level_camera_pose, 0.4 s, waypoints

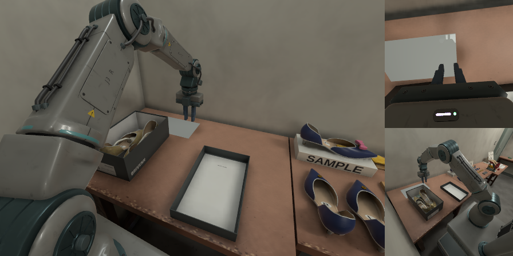R -10 385 714, 0 100 -1, 91 0 -40, 24. Base. Camera 449, 0 52 85, 100 -1 0
R497596428500600499591500460024 B500500500

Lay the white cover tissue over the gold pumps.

R498609429500600499592500461024
